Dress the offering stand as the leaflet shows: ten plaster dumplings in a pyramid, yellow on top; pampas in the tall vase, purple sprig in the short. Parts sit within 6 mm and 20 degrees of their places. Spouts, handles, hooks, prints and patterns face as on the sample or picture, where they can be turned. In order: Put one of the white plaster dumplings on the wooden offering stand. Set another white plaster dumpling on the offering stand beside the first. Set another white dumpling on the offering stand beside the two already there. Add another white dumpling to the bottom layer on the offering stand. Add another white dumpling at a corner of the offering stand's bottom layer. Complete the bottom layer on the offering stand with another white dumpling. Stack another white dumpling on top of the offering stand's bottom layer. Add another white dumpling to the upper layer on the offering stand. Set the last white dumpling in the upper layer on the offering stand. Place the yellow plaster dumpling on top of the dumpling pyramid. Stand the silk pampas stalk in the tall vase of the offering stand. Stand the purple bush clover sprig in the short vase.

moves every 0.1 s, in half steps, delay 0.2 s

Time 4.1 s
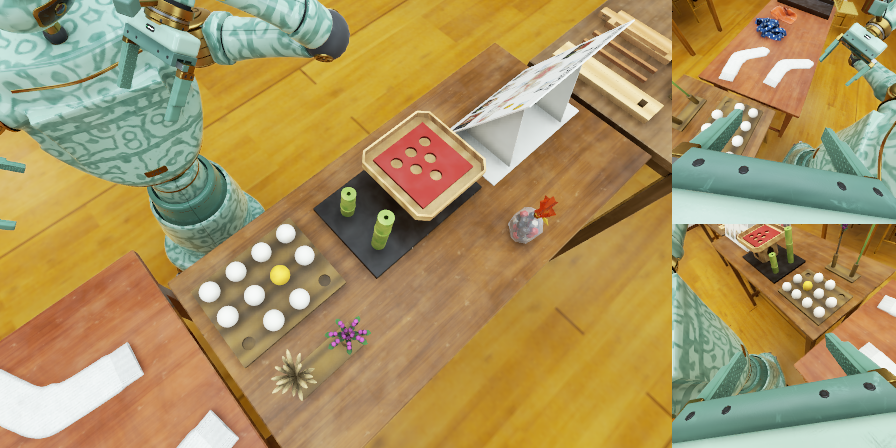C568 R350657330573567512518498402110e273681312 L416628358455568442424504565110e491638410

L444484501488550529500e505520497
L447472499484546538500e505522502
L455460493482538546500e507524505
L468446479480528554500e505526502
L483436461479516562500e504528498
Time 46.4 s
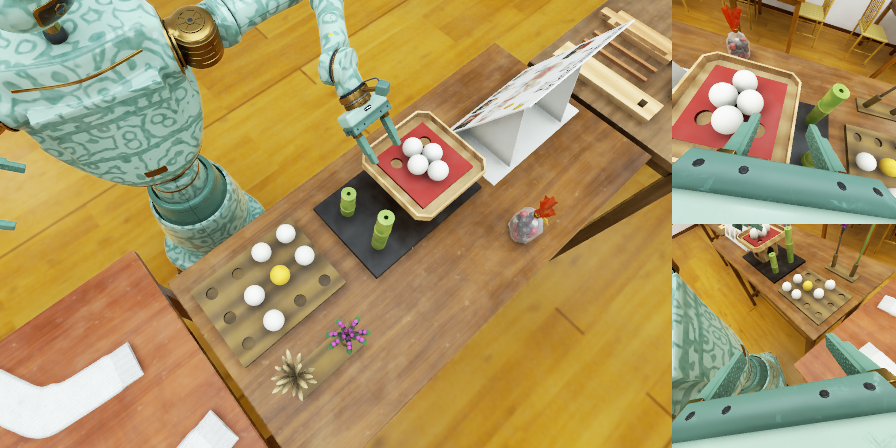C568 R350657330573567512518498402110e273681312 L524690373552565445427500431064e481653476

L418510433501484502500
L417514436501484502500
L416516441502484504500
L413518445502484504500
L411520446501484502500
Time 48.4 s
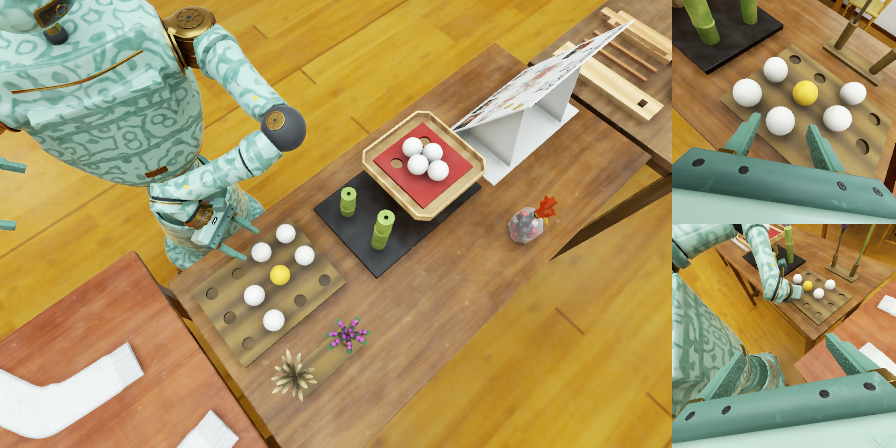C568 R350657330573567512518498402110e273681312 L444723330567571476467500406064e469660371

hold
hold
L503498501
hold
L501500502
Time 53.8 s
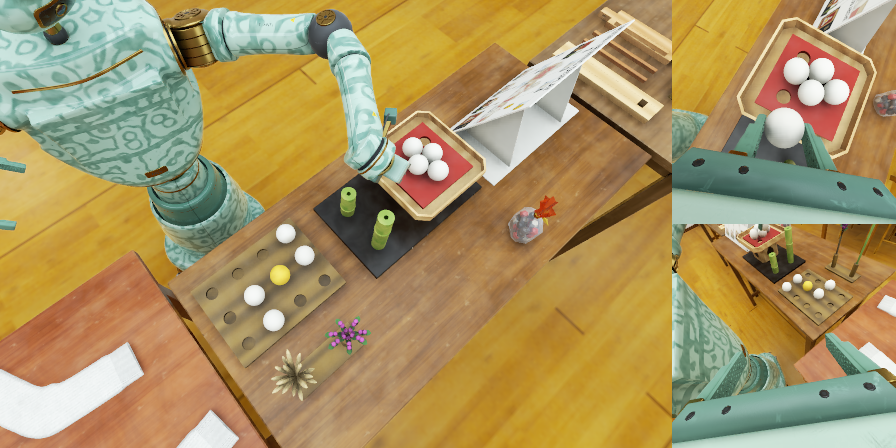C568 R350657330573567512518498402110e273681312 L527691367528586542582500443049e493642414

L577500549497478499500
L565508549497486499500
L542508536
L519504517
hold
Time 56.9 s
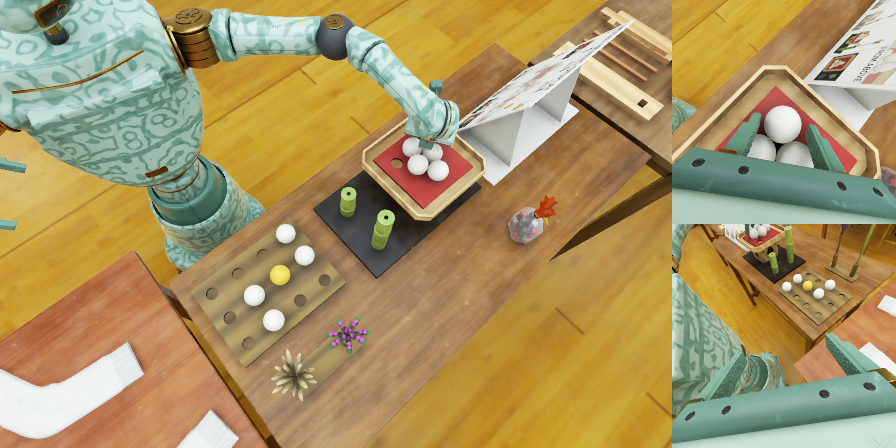C568 R350657330573567512518498402110e273681312 L554704397516588544594500467063e496653425

L437452452502514499500
L418472447504522498500
L410488447506530499500
L408498448506534499500
L405506447505536497500
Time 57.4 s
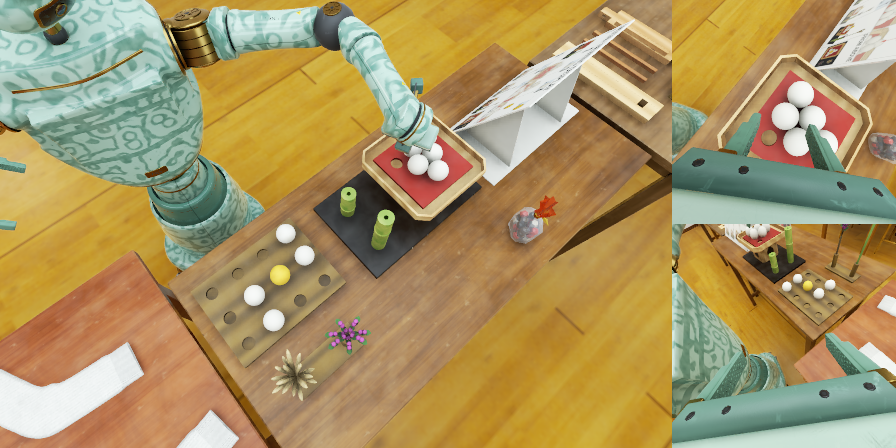C568 R350657330573567512518498402110e273681312 L539690384524587543589499454063e495646426

L403508448505536497500
L402512451505538497500
L401516452505538497500
L401518452505538497500
L402522451505538497500
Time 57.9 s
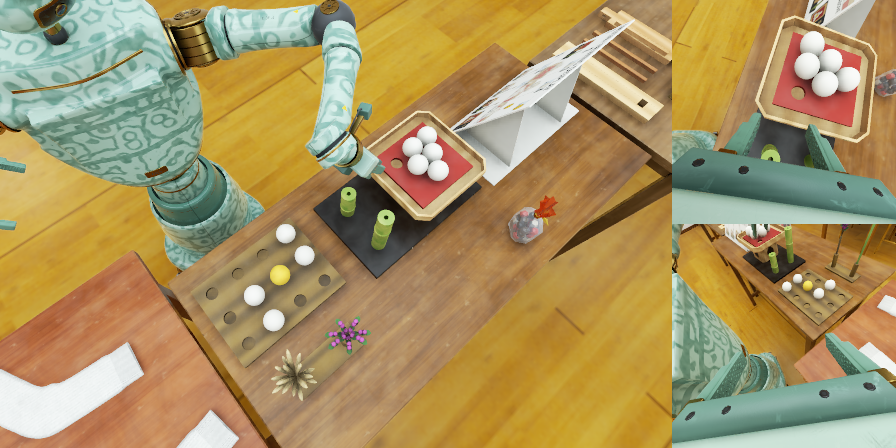C568 R350657330573567512518498402110e273681312 L513692370541584536567499426063e495643423

L403526452504538498500
L403528452503538496500
L403532452502536495500
L403538452503536496500
L406542453503538496500
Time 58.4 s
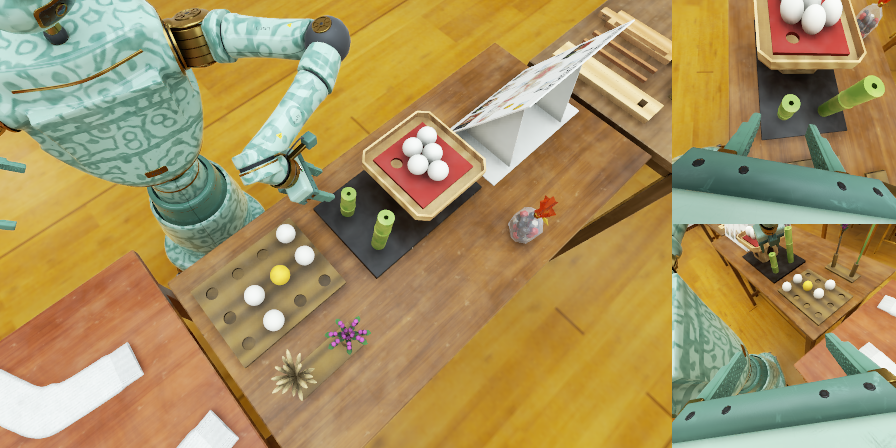C568 R350657330573567512518498402110e273681312 L487698357556580522537500407063e492641409

L410548456500538496500e467536422
L418558458500530496500
L430566463499524498500
L455570472500516500500
L478566485500508500500
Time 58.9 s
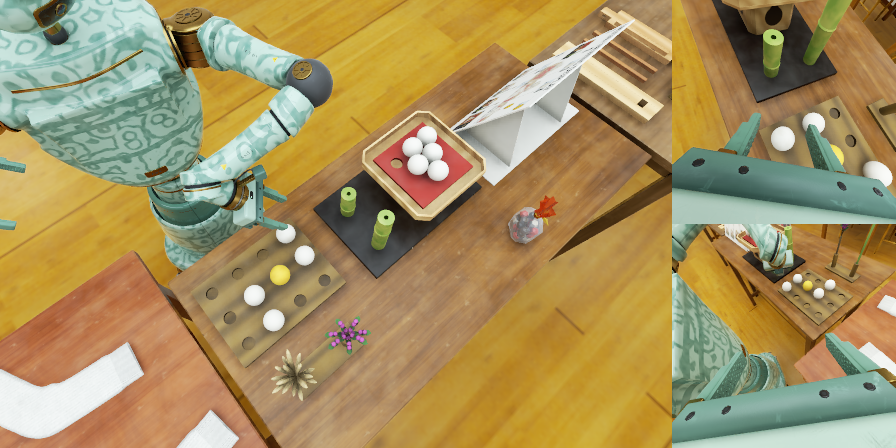C568 R350657330573567512518498402110e273681312 L463712344564577504506500400063e483647387

L494540494
L499514498
L498502501
hold
L501504502
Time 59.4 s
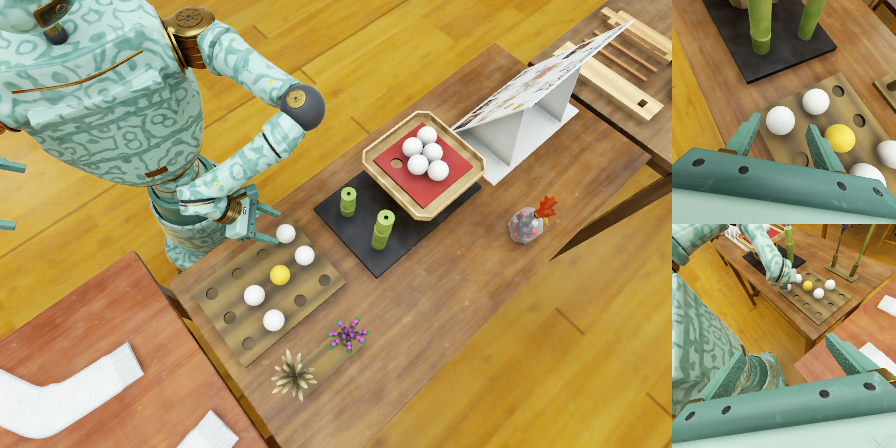C568 R350657330573567512518498402110e273681312 L459723341565576501501500400063e479657381

L512526500
L522550502
L523552504e511554521
L517540502
L510526501
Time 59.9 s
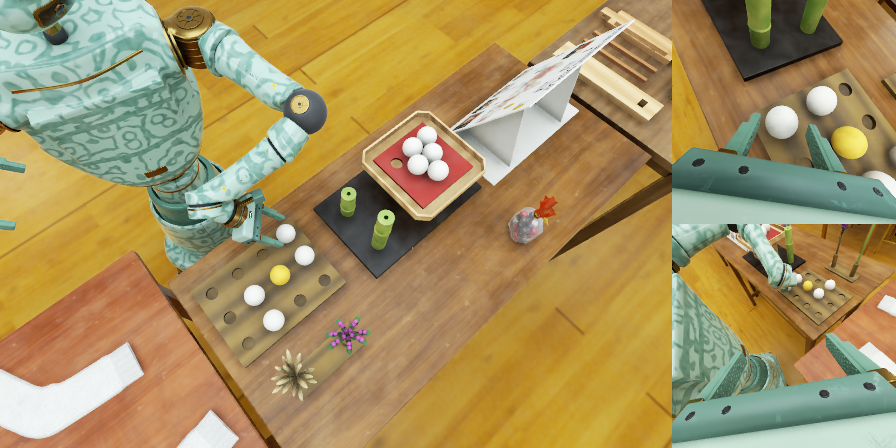C568 R350657330573567512518498402110e273681312 L462730341564577501501500400063e480662382

L507516501
hold
hold
hold
L500500500500500500483
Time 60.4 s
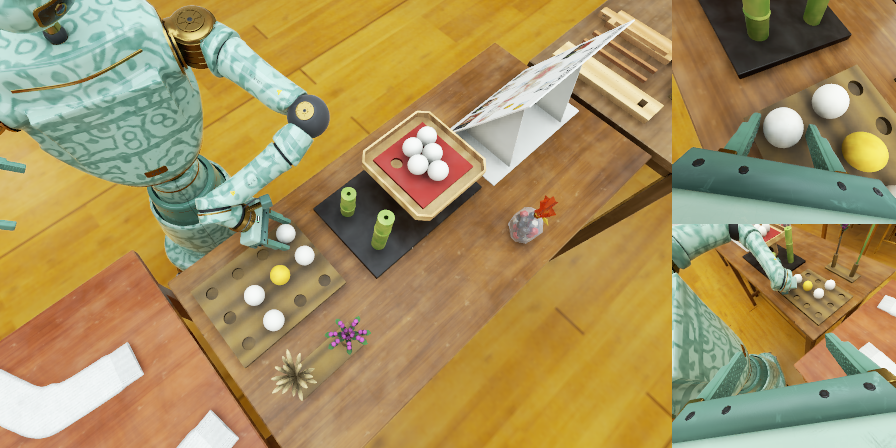C568 R350657330573567512518498402110e273681312 L464735341564577501501500400063e481669385

L500500500
hold
hold
L498486501
L498462501
L509440504
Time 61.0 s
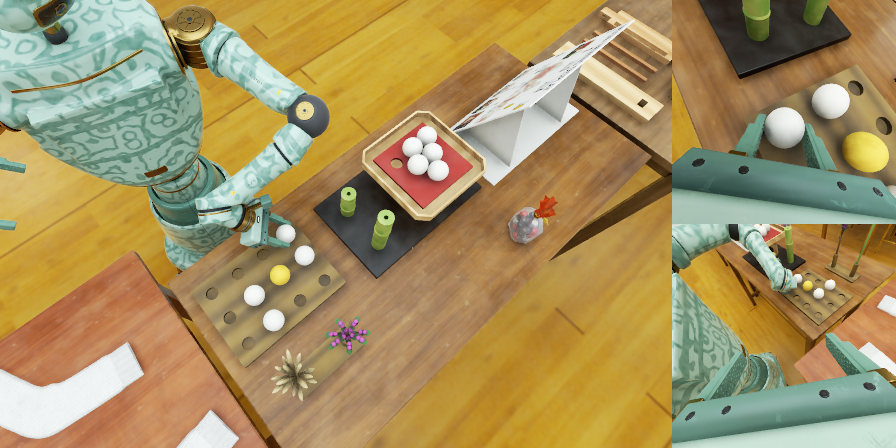C568 R350657330573567512518498402110e273681312 L464735341564577501501500400049e481669385

L526426511
L545420519501498497500
L561420528501494493500
L574424535500492491500
L580432538501492493500e528470569
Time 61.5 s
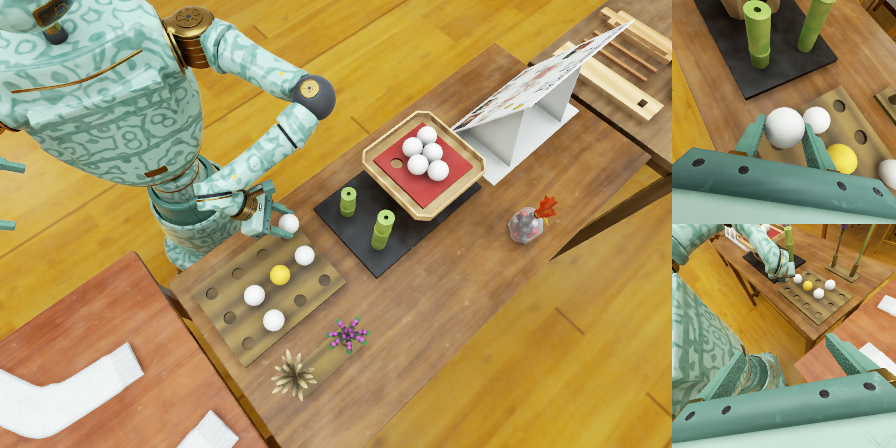C568 R350657330573567512518498402110e273681312 L470719343565576501501500400049e485657390

L585438543502492492500e527482574
L587448546501492490500e523490576
L590454549500492491500e521502580
L594462551500492491500
L595470553501492490500
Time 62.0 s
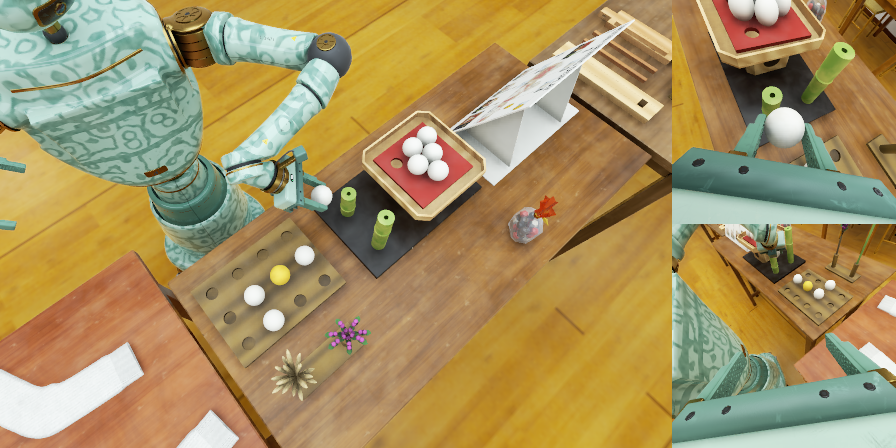C568 R350657330573567512518498402110e273681313 L491702354570572506508500400049e493649410

L595474553501490490500
L593486554502492492500
L592496552501494493500
L583510548500496496500
L568522541500498496500
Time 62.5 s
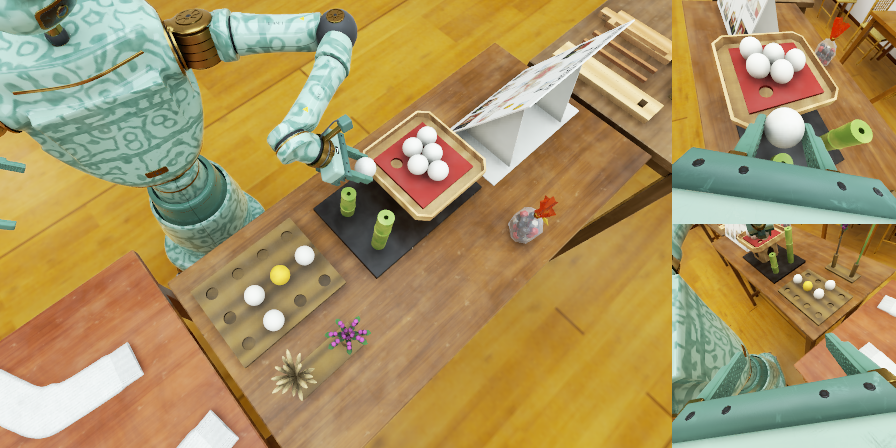C568 R350657330573567512518498402110e273681312 L517694368574567512516500401049e496654431

L544520526
L519510510
hold
hold
hold
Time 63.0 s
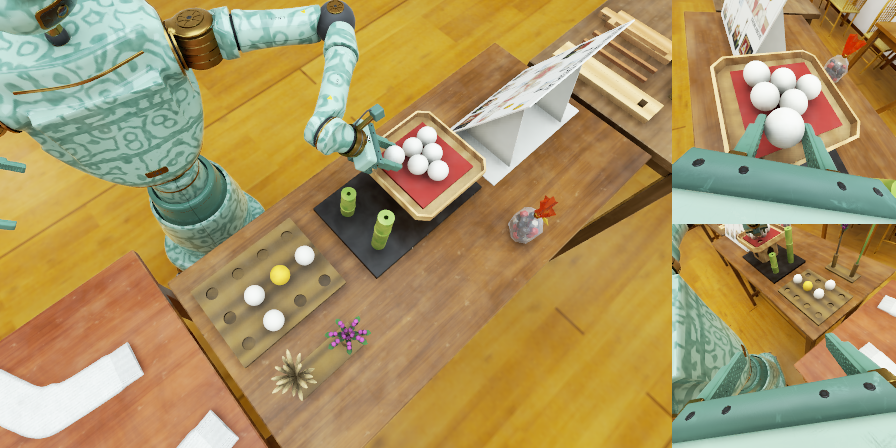C568 R350657330573567512518498402110e273681312 L533698377576564513518500402049e495657442

hold
hold
hold
L498500501
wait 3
L511518512
L521534523
L519534517
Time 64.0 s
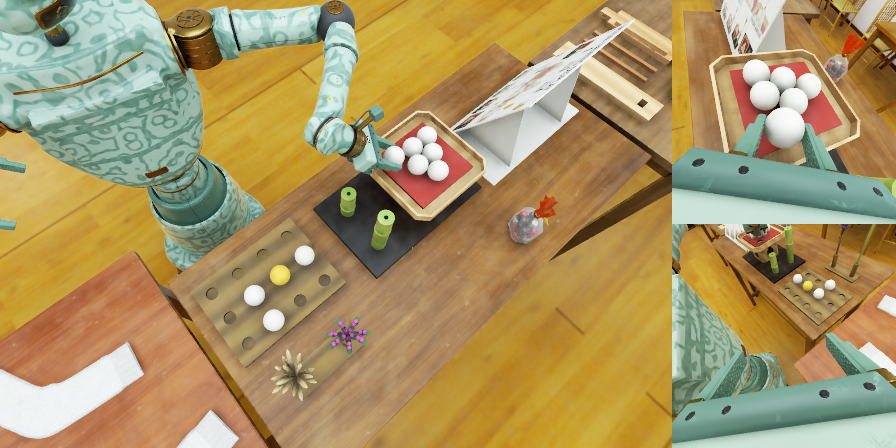C568 R350657330573567512518498402110e273681312 L533698377576564513517500402049e495658442

L509524509
L504514503
L500506500
L500502500
hold
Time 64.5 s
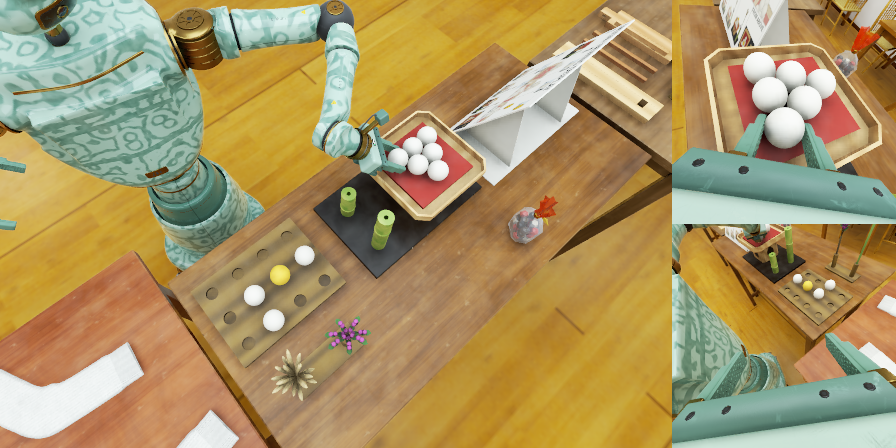C568 R350657330573567512518498402110e273681312 L536706380576564513518500402049e495659444

hold
L500500500501500502514
hold
hold
hold
L496496502
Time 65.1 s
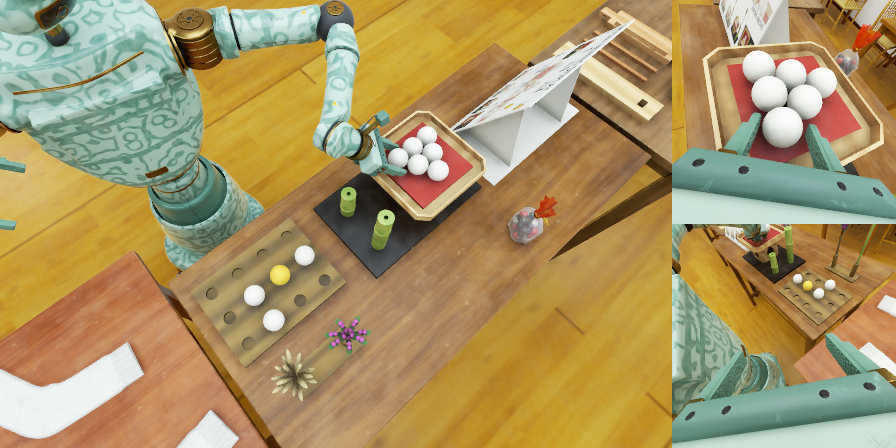C568 R350657330573567512518498402110e273681312 L536706380575565514517500402063e495659444

L487478500
L475458496
L459442488499504498500e501482493
L445436478499510498500
L432448464500520500500
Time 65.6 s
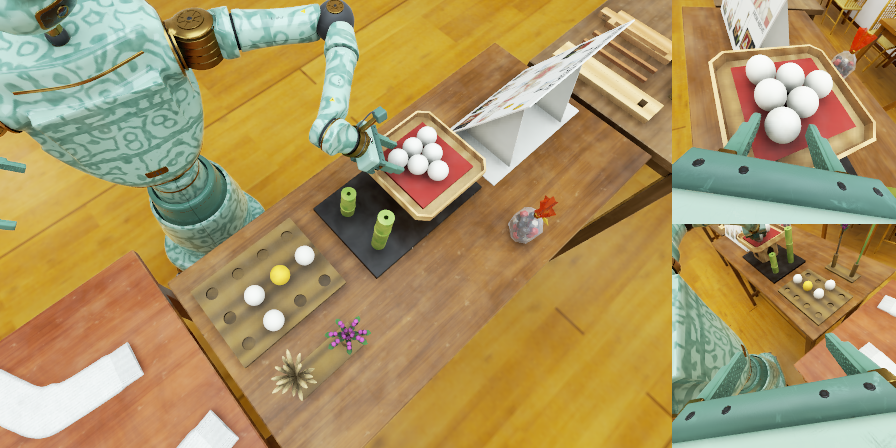C568 R350657330573567512518498402110e273681312 L534702380575565513517500402063e495658444

L424468448500530500500
L421486438500534500500
L421498438500536500500
L422510440500538500500
L422516440501538502500
